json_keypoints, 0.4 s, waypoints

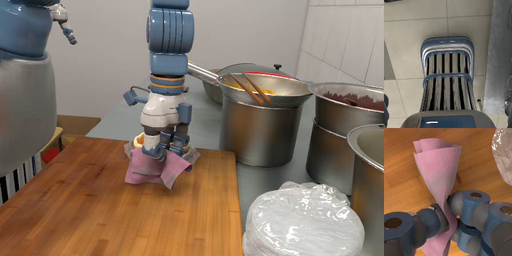R -202 -529 99, 0 0 -100, 90 -44 0, 0, tips 0 -10 113, 15 10 115, -15 10 115. L 447 -22 211, 0 0 -100, 0 -100 0, 115, tips 0 72 116, 15 -71 117, -15 -71 117. Camera -788 -607 360, 94 5 -34, 8 -99 8
{"right": {"points": [-201.9, -528.3, 218.7, -211.0, -524.1, 98.7, -193.1, -533.0, 98.7], "thumb": [0.0, -9.8, 112.7], "index": [15.3, 9.8, 114.8], "middle": [-15.2, 10.1, 114.7]}, "left": {"points": [446.8, -21.7, 331.0, 446.7, -88.9, 210.9, 446.8, 45.7, 211.0], "thumb": [0.0, 72.0, 115.6], "index": [15.2, -70.7, 117.3], "middle": [-15.2, -70.6, 117.3]}}

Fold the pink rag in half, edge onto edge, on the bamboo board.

{"right": {"points": [-214.3, -525.6, 255.3, -219.1, -529.5, 135.0, -202.1, -540.4, 136.4], "thumb": [0.0, -7.8, 111.6], "index": [15.3, 8.4, 113.9], "middle": [-15.1, 8.8, 114.0]}, "left": {"points": [446.9, -21.4, 331.1, 446.8, -88.7, 211.1, 446.9, 45.9, 211.1]}}
